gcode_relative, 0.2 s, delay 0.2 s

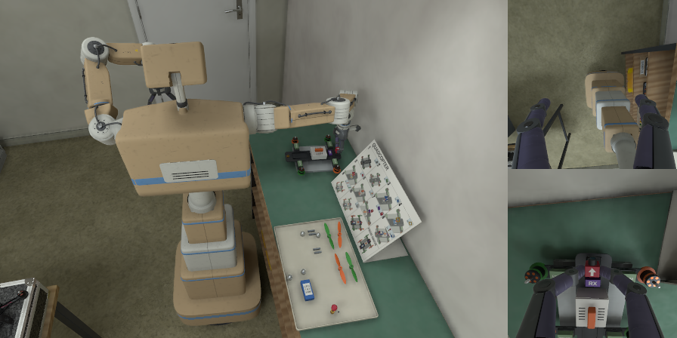R 241 -677 72, 0 -1 -100, -100 3 0, 17, tips 0 -17 146, 0 16 147. L 383 144 279, 0 0 -100, 0 -100 0, 126, tips 0 75 146, 0 -74 147. Base. Camera -917 -163 1293, 66 -5 -75, -9 -100 -1

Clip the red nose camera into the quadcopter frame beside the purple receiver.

T1 G91 G1 X-1.5 Y0.4 Z-4.4 A0.1 B0.1 C-0.5 S0.8
T1 M100 (thumb) 0.0 12.4 -9.2
T1 M100 (index) 0.0 -16.2 -15.1
